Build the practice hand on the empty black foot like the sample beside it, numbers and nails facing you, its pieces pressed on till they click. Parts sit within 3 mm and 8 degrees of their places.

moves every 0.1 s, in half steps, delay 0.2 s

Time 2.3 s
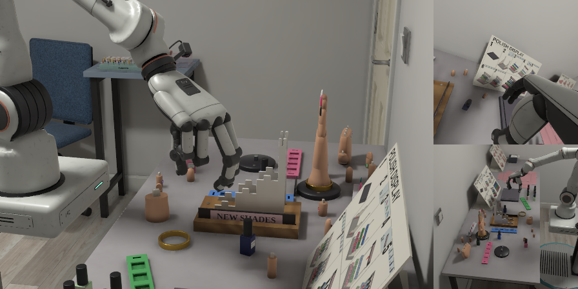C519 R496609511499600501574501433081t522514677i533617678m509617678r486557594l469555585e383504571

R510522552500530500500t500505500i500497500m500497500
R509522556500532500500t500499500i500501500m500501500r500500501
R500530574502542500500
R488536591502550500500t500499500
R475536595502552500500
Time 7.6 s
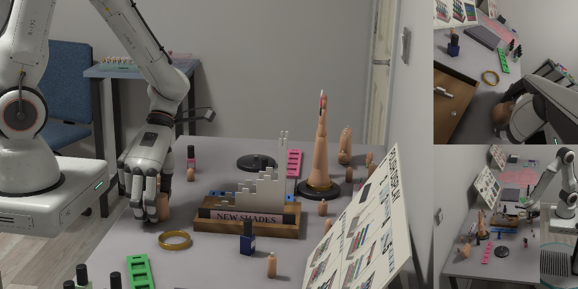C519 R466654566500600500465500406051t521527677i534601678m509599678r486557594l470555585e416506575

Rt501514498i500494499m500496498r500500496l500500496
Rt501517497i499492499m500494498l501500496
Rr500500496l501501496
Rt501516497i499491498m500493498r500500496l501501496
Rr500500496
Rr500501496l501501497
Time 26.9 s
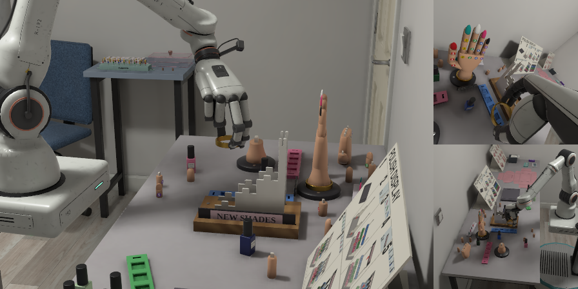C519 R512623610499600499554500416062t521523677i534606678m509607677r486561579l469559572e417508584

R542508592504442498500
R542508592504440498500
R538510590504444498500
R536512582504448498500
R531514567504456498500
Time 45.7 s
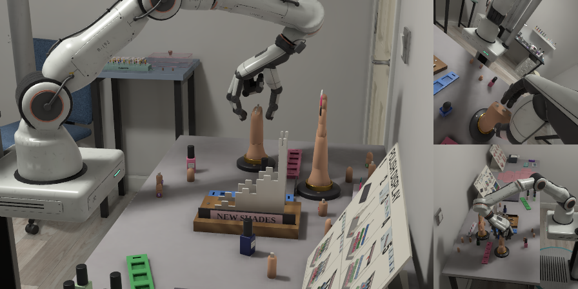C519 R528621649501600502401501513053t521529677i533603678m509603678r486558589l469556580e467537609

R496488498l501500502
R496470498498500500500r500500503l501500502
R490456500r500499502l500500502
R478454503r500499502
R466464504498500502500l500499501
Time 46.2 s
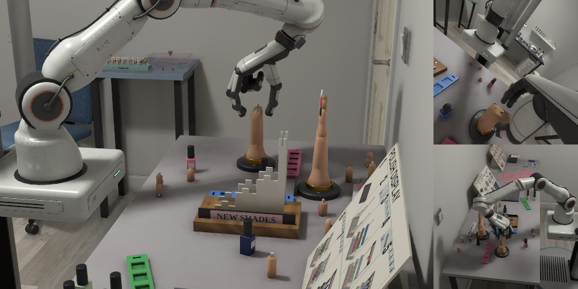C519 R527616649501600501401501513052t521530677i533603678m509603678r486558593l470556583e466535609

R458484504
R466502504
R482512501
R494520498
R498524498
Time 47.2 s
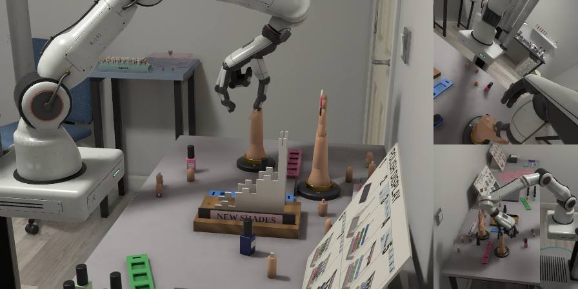C519 R520615650505600500401505514049t521532675i533603678m509603678r486557594l469555584e459528609

hold
Rt500495503
R498524496
R498488496t500494503
R498468496
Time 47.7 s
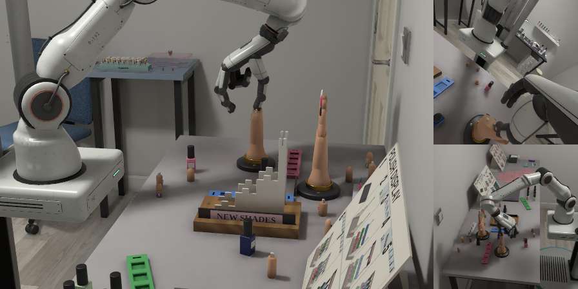C519 R520615650506600500401506514050t521532677i533603678m509603678r486557594l469555584e458528609

R498464496t501495501
R496474498t500501499
Rt500503498
hold
hold
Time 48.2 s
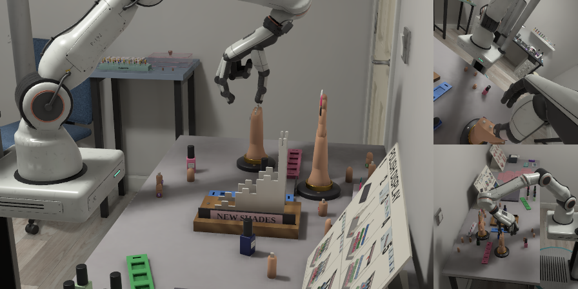C519 R520609650500600501401500513053t521529677i533603678m509603678r486557594l469555584e459529608

hold
hold
hold
R496498496
hold
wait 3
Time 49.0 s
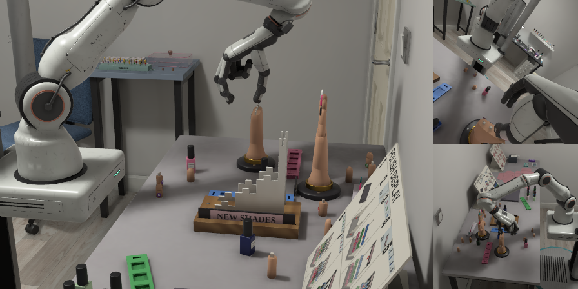C519 R520609650500600501401500513052t521530676i533603678m509603678r486557594l469555584e459529608

Rt500495501i500507502m500494497
Rt499482503i496522503m498476481
Rt500466501i492535500m499462456
Rt500462498i490533497m500467444
Rt501473496i492523495m502484454
Rm501496476
Rm501498491
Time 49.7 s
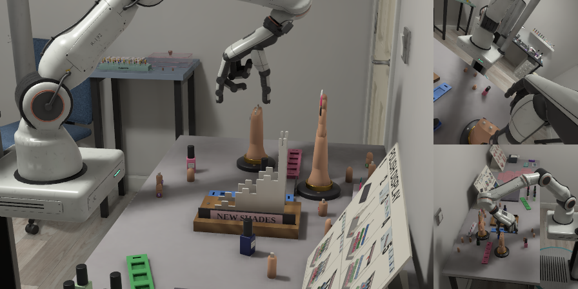C519 R520609650500600500401500513093t521488676i523644678m508561619r486557594l469555584e459529608

Rm500501493
Rt500503501i500498501
R499496488500492500500t500510501i500487502
R503490474500476500500t500516501i500481502
R504488456498460500500
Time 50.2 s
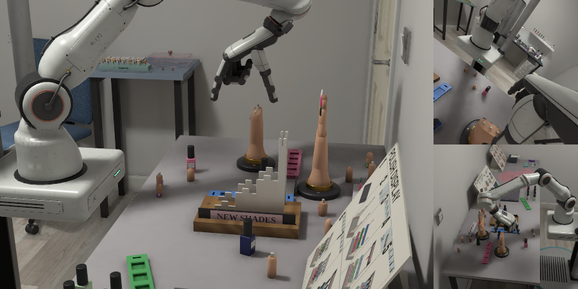C519 R520609649500600501401500511093t522489676i522644677m509562605r486557594l469555584e459529608

R503490444498448500500t500510500i500489500
R505492436498440500500t500511500i500488500
R507494436498438498500t500514500i500488500
R507496436496438498500t500512500i500488500
R507496438496438500500t500511500i500488500
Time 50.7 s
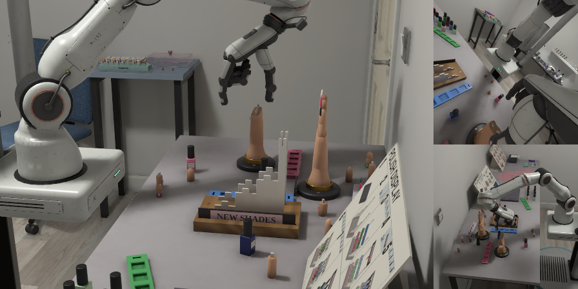C519 R522606636500600502405501469063t522507677i522621678m509562605r486557594l469555584e457527608

R509496439496438500500t500510500i500488500
R513498439496438498500t500510500i500488500
R517498439496436498500t500509500i500495500
R521498439496436498500t500510500i500495500
R525500441498436498500t500503499i500494499
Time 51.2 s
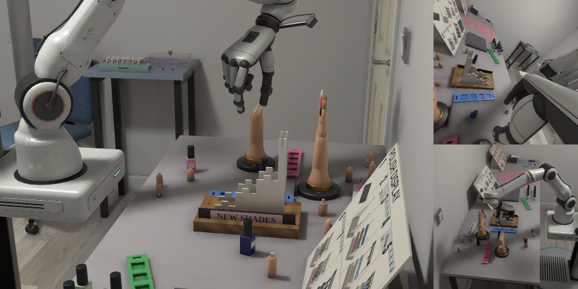C519 R525606620500600501437501422037t522525677i522603678m509562605r486557594l469555584e449519605

R527500443498438498500t501518496i502477495m500500497r500501497l501501498
R533502442498438498500t499503500i499498500m500500501r499500500l501500500
R537504442498438496500t500511498i500492498m500500499r500500499l501500499
R541506438498436496500t499495502i498511502m500500502r500500502l500500501
R545508438498436496500r500500501l500500501
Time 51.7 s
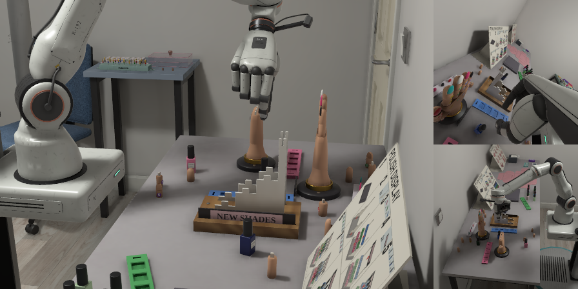C519 R534608603499600501497501400018t522538675i522592677m509562605r486557593l470555584e439512598

R549512438498438496500
R553514433498438496500
R553518431500438496500
R555522429500438496500
R555534427500440494500
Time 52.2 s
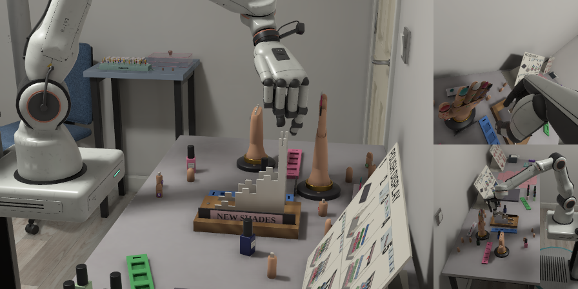C519 R547611588498600500549501413024t521535677i521598678m509562605r486557594l470555585e433509590

R553546429500442494500
R543564440500452494500
R526580459500470494500
R511578479500486496500
R502566492
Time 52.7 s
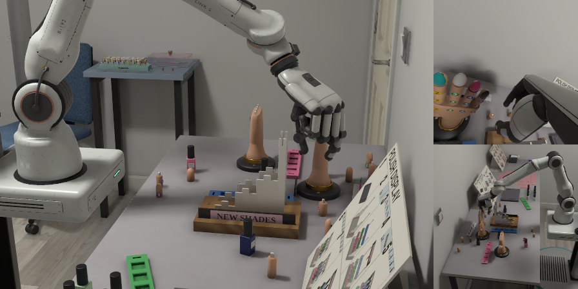C519 R560625571498600500585501447024t521535677i521599678m509562605r486557594l470555585e440511583

R500540498
R498518500
R500502500
R498500500
hold
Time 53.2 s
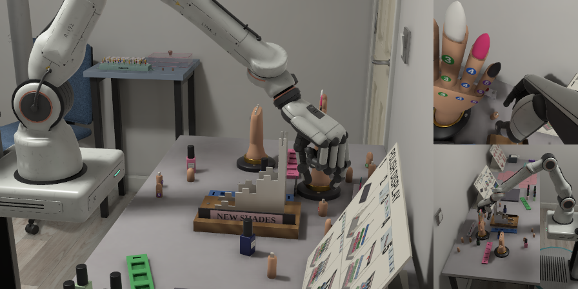C519 R561638570499600500587501451024t521535677i521599678m509562605r486557594l470555585e445514582

hold
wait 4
R500498500
hold
R498498500
hold
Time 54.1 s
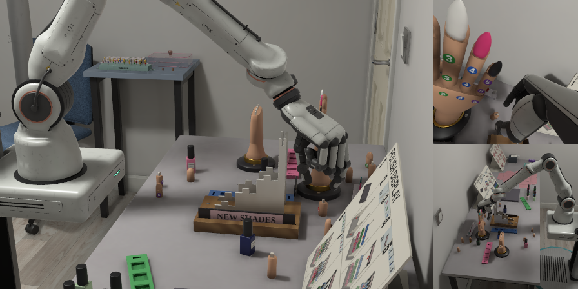C519 R562638570500600500587500451024t521535677i521599678m509562605r486557594l470555585e445514582

R498492500
R498470498500498498500
R498452498502494498500
R498452498502484500500
R498464498502474500500
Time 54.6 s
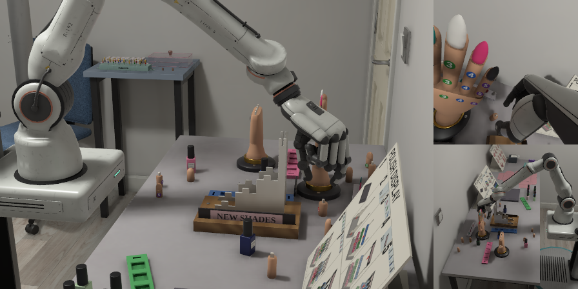C519 R561633570501600500588500452024t521535677i521599678m509562605r486557594l470555585e442512582

R498472498504470500500
R498474496504470498500
R500478496504472498500
R500484496504472500500
R500486498504472500500
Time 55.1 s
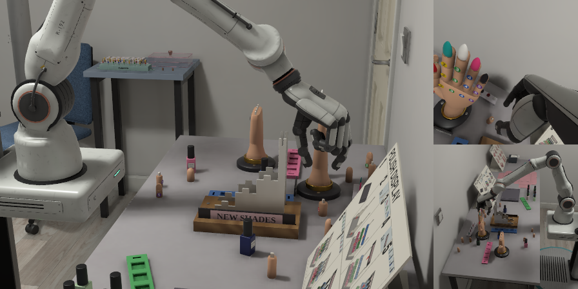C519 R562625570500600503598500479024t521535677i521599678m509562605r486557594l470555585e437510579

R498488498506472498500
R498488496506472500500
R500486496506468500500
R502486498506466500500
R500486498506462500500
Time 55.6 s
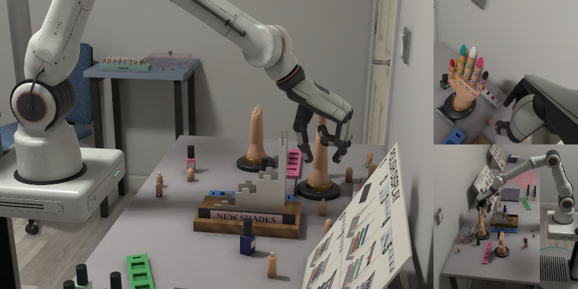C519 R562622569499600506600500507024t521535677i521599678m509562605r486557594l470555585e438511576

R500486498508452502500
R504484496512444503500
R506486494514440505500
R506494494516446509500
R506502494519460513500
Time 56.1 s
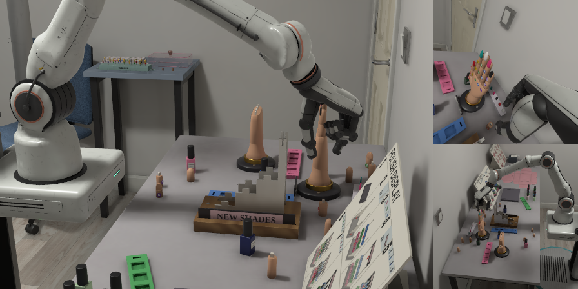C519 R563618569492599513585500552024t521535677i521599678m509562605r486557594l470555585e448517569

R506508494517476513500
R502506496508490508500
hold
hold
hold
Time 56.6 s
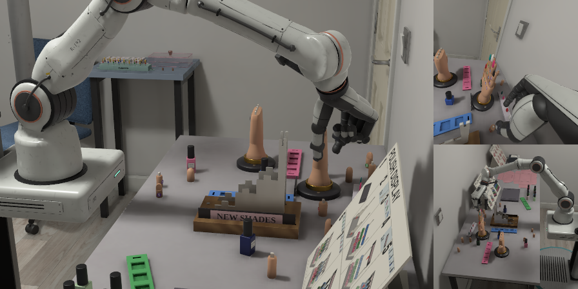C519 R564619569483597519576500565024t521535677i521599678m509562605r486557594l470555585e459527563

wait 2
R496504498e502508498
R496518498e502522498
R498534500e502536498
R498546500e504544498
R498552500e504546498
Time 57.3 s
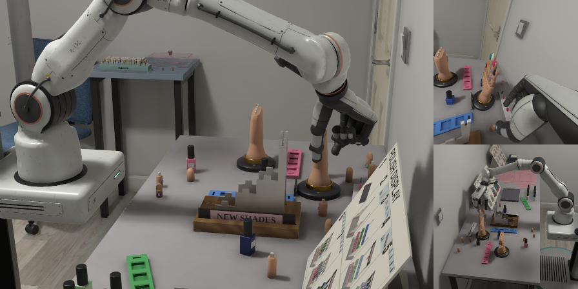C519 R564622568483597519576500565024t521535677i521599678m509562605r486557594l470555585e459531563

R498544500e502544498
R498540500e500544500
R498538500e500544500
R498544500e502546500
R498540500e502544500
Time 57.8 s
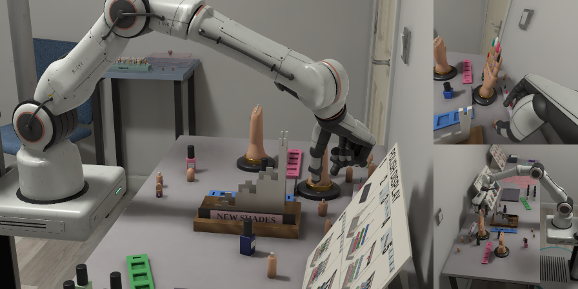C519 R564635569483597520576500565024t521535677i521599678m509562605r486557594l470555585e460543563

R498528500e498540500
R498510500e498524500
hold
hold
hold
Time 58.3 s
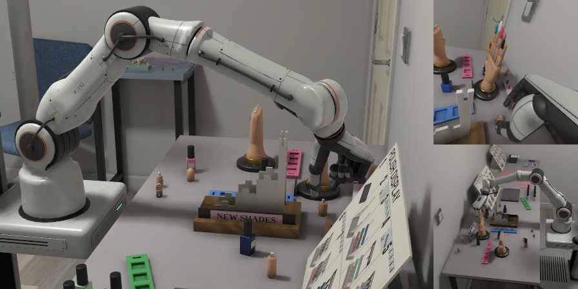C519 R564642569483597519576500565024t521535677i521599678m509562605r486557594l470555585e459551563

hold
hold
R498494500e502496498
R498484500e502486498
R498472500e502474498
R498462500e502464498
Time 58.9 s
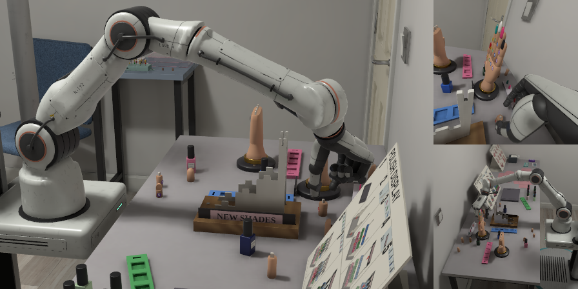C519 R564642569483597520576500565024t521535677i521599678m509562605r486557594l470555585e459549563

R498454500e500460500
R498444500e498458500
R498448500e500460500
R498456498e502462498
R498464498e504462498
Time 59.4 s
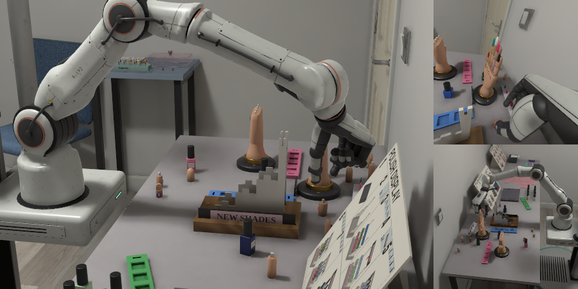C519 R564628569483597520576500565024t521535677i521599678m509562605r486557594l470555585e459538563

R498460500e502460498
R498456500e502460500
R498456500e502460500
R498458500e502462498
R498460500e502462498
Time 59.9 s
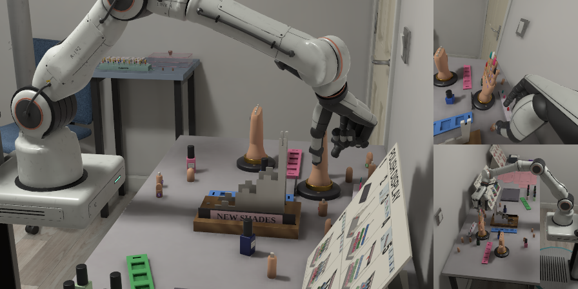C519 R564619569483597520576500565024t521535677i521599678m509562605r486557594l470555585e459527563

R498458500e502462498
R498460500e502462498
R498460500e502462498
R498458500e502460498
R498458500e502460498
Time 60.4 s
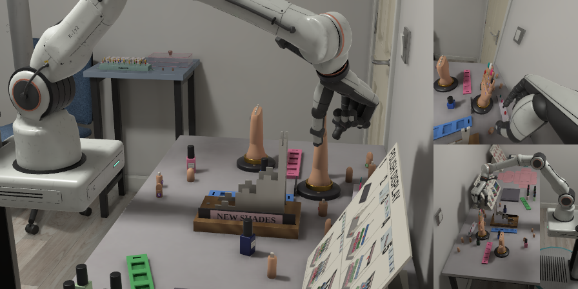C519 R564607569483597520576500565024t521535677i521599678m509562605r486557594l470555585e459516563

R498458500e502460498
R498458500e502460498
R498458500e502460498
R498464500e502462498
R498476500e504468498
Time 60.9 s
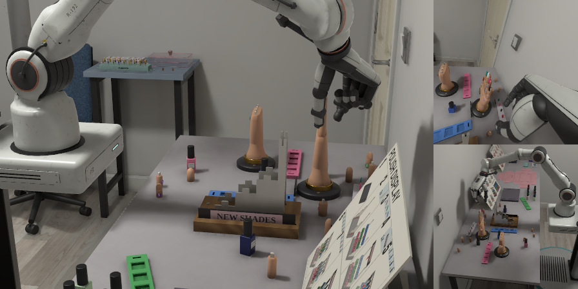C519 R564597569483597519576500565024t521535677i521599678m509562605r486557594l470555585e459505563

R496486500
hold
hold
hold
hold
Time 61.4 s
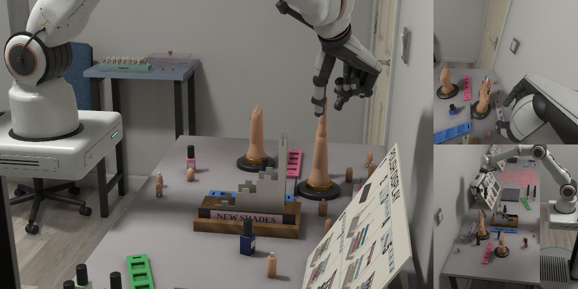C519 R564593569483597519576500565024t521535677i521599678m509562605r486557594l470555585e459501563

R498498500
B500505500
B499518500
B499533500
B499541501
B499537501
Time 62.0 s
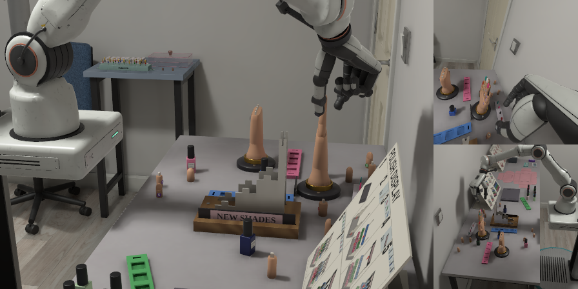C519 R565593575483597520576500565024t521535677i521599678m509562605r486557594l470555585e460501570

R498498500500500500500 B500522500
hold
hold
hold
hold
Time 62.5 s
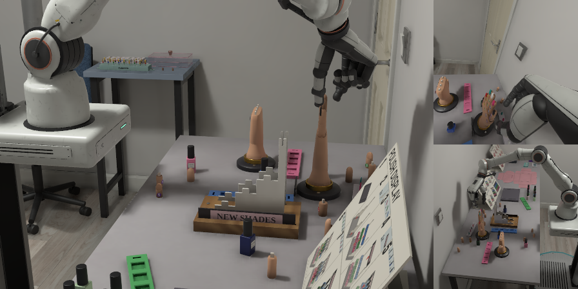C519 R567593586483597520576500565024t521535677i521599678m509562605r486557594l470555585e462501580

hold
R498498500
hold
hold
R496490496500514500500
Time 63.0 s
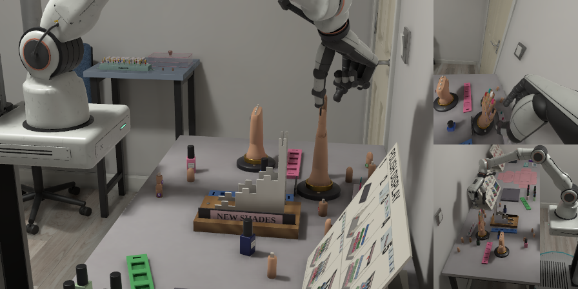C519 R567593586483597520576500565024t521535677i521599678m509562605r486557594l470555585e462501580

R494484494498532498500
R492482490496548496500
R492486490496556496500
R493488488496560498500
R494490490494562498500
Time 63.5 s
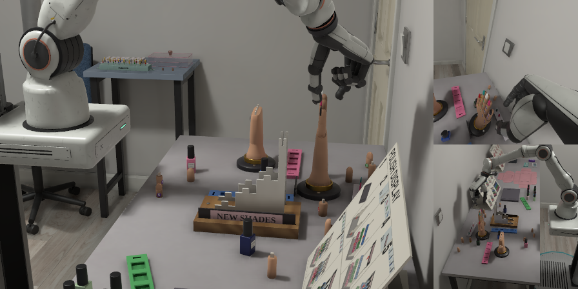C519 R566590584492597523595500533024t521535677i521599678m509562605r486557594l470555585e451492584

R492492490494558498500
R492492492494552498500
R494494494494546500500
R496496494494540500500
R496496496494534500500
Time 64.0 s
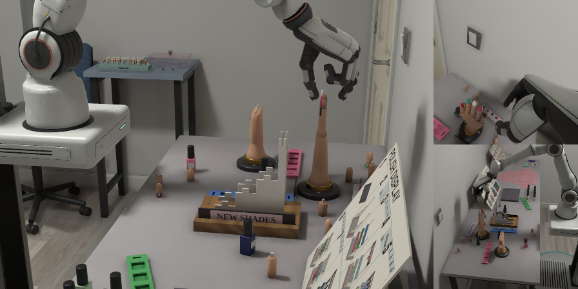C519 R565589582503598520599501484024t521535677i521599678m509562605r486557594l470555585e439484591

R496496496496532500500
R496496496496532500500
R496498494496532502500
R496496496496532502500
R496496496496532500500
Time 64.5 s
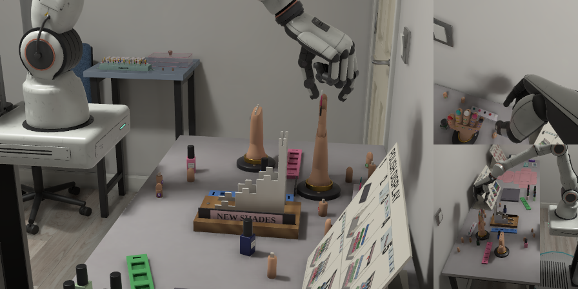C519 R565589580508598516589501455024t521535677i521599678m509562605r486557594l470555585e435483595

R496498494496536502500
R496502494496542504500
R498502492496546504500
R498502492494554502500
R496506492494560504500
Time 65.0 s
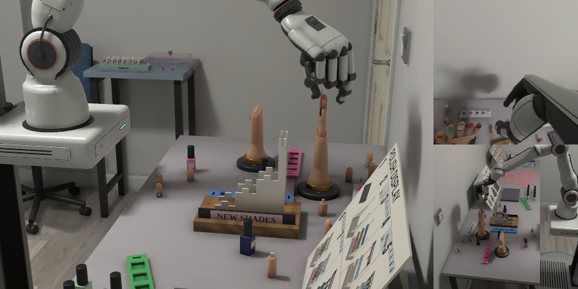C519 R565589578511599511566501425024t521535677i521599678m509562605r486557594l470555585e437483598

R498510492496562506500
R498512490498564506500
R498518490498564506500
R496522490498562508500
R496526490498562508500
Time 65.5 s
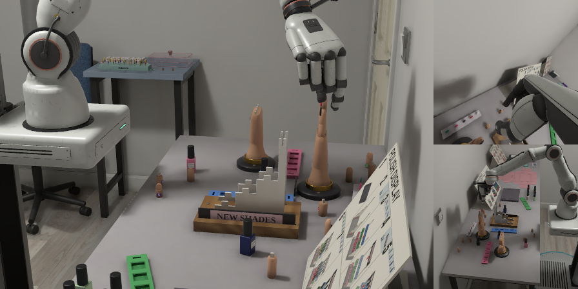C519 R564593575511599502513501401024t521535677i521599678m509562605r486557594l470555585e450489602

R498530490500564508500
R498536490500562506500
R497540488502562506500
R497544488504564506500
R497546488504564506500
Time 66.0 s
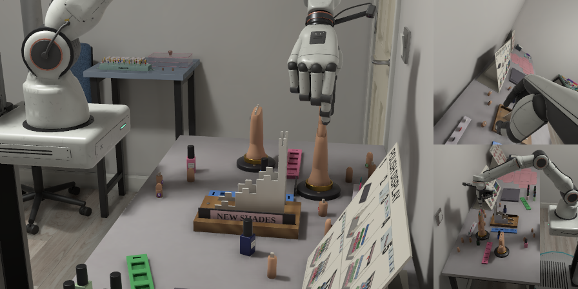C519 R564600573506600498461500408024t521535677i521599678m509562605r486557594l470555585e469505603

R495554488504562506500
R495566488504562506500
R497584488506558504500
R497598488506546502500
R496602492504528502500
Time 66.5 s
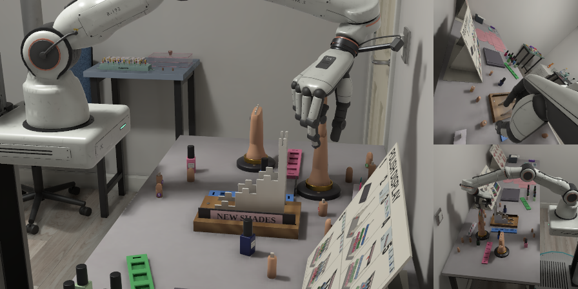C519 R563619570501600499415500447024t521535677i521599678m509562605r486557594l470555585e486530597

R498602496502514500500
R500582500
R498560500
R498530500
R498510498
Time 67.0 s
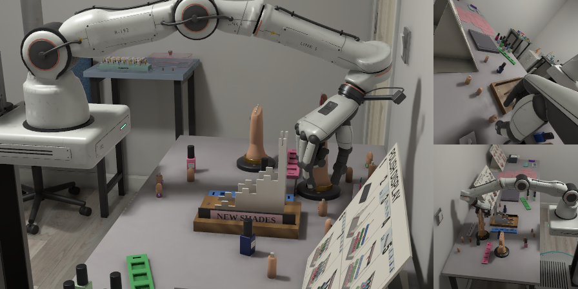C519 R563640569500600500410500456024t521535677i521599678m509562605r486557594l470555585e491547595

hold
hold
R498498500
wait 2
R498520498
R498540498
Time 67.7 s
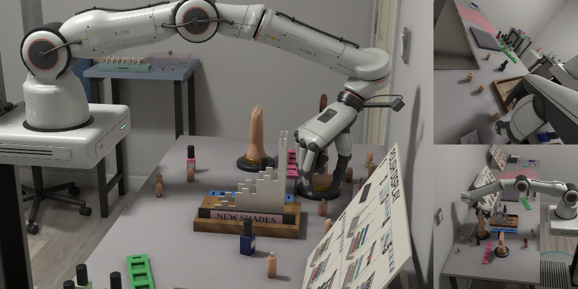C519 R563642569501600500410500456024t521535677i521599678m509562605r486557594l470555585e491547594

R498548498
R498538500500500500500
R498522500
R498510500
hold
